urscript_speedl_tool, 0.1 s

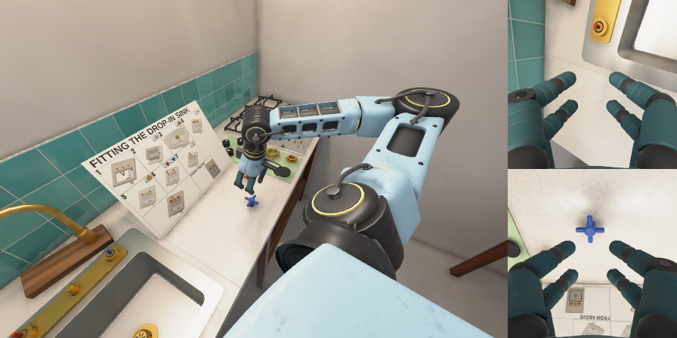R -8 436 398, -7 99 12, -50 7 -86, 35, tips 19 -25 131, 19 26 131, -19 25 131, -19 -25 131. L -472 395 -52, -38 89 25, 86 44 -25, 34, tips 18 25 131, 19 -25 131, -19 -25 131, -19 25 131. Base. Head -54 43. Camera 1451, 0 69 73, 100 0 0

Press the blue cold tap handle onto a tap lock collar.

speedl(in_tool([-0.002, -0.009, -0.006, 0.00, 0.00, 0.00]), a=5) # right
rq_move(175) # right
set_thumb([0.000, 0.000, 0.000]) # right
set_index([0.000, 0.000, 0.000]) # right
set_middle([0.000, 0.000, 0.000]) # right
set_ring([0.000, 0.000, 0.000]) # right
speedl(in_tool([0.000, 0.000, 0.000, 0.00, 0.00, 0.00]), a=5) # left
rq_move(178) # left
set_thumb([0.000, 0.000, 0.000]) # left
set_index([0.000, 0.000, 0.000]) # left
set_middle([0.000, 0.000, 0.000]) # left
set_ring([0.000, 0.000, 0.000]) # left
set_base([0.000, 0.000, 0.00])
set_head([0.00, 0.00])
